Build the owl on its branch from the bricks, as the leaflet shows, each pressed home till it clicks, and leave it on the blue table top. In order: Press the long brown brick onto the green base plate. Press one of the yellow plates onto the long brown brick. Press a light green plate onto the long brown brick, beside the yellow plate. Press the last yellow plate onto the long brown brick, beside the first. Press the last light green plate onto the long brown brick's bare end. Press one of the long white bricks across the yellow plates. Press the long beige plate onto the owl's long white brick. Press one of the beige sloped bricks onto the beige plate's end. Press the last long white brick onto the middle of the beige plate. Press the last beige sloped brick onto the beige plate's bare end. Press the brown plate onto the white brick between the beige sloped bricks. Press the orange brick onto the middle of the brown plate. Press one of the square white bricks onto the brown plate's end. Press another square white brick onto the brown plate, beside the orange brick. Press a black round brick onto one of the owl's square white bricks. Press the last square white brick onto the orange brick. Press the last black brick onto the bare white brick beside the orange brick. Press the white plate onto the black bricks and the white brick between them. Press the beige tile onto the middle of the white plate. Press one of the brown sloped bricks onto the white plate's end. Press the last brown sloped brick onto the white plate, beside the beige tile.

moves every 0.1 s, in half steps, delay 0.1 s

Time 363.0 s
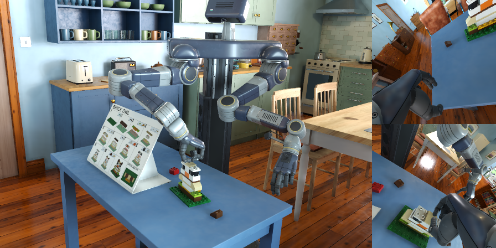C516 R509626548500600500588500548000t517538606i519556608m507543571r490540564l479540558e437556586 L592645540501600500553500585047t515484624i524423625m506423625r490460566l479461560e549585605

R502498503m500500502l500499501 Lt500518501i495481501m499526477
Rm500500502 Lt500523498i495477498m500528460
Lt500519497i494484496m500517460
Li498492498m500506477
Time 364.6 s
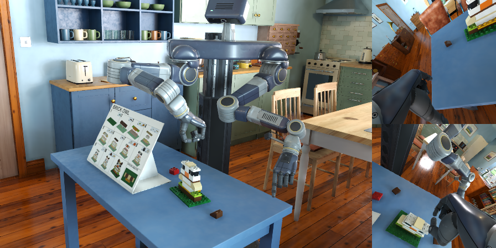C516 R509603548500600500588500548000t517538606i519557608m506543574r490540566l478539560e436545588 L592646540501600500553500585072t515512623i515394624m506456574r490460566l479461560e549585605

R503412501
R504424502e506488494
R502448503e505502492
R501476502e503504494
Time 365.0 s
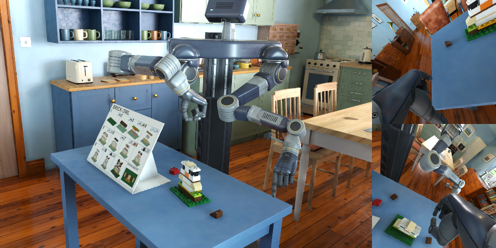C516 R509584548500600499588500548000t517538606i519557608m506543574r490540566l478539560e436537589 L592645540501600500553500585072t515512623i515394624m506456574r490460566l479461560e549585605

L501498502
hold
hold
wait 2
Re502520492
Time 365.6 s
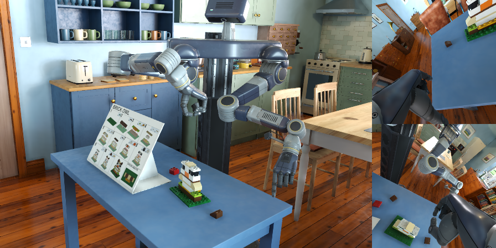C516 R509581548500600500588500548000t517538606i519557608m506543574r490540566l478539560e436538588 L592645540501600500553500585072t515512623i515394624m506456574r490460566l479461560e549585605

Re502542487
Re504544486
hold
hold
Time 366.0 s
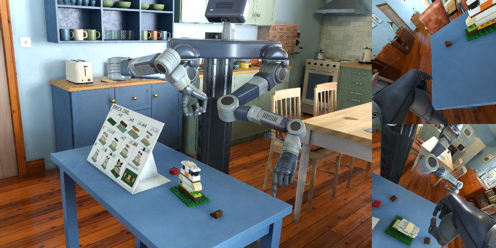C516 R509581548500600500588500548000t517538606i519557608m506543574r490540566l478539560e436544587 L592645540501600500553500585072t515512623i515394624m506456574r490460566l479461560e549585605

hold
R502498503 B499501497
B496504488
B492508474
